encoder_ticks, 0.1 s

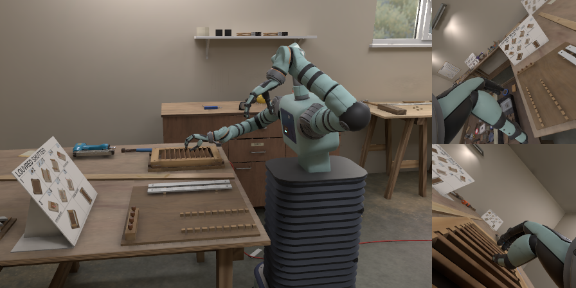R joints 14 65 -22 119 -6 -47 98, 549 -329 878, 68 4 -73, 74 -6 68, 16, tips 13 25 104, 20 53 105, 5 53 105. L joints 148 117 -88 127 146 -131 104, 342 374 1200, 0 0 -100, -94 -34 1, 81, tips 13 10 103, 18 -89 104, 3 -90 105. Torso joints 198. Base. Camera 630 1552 1441, -11 -95 -28, -99 12 0
2207,2788,1795,3402,1976,1514,3167,16,13,25,104,20,53,105,5,53,105,3737,3378,1048,3493,3710,559,3235,81,13,10,103,18,-89,104,3,-90,105,198,0,0,2048

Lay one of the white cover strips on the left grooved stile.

2222,2819,1789,3420,2010,1496,3179,24,13,19,104,20,59,105,5,59,105,3737,3378,1048,3494,3710,559,3235,81,13,10,103,18,-89,104,3,-90,105,198,0,0,2048
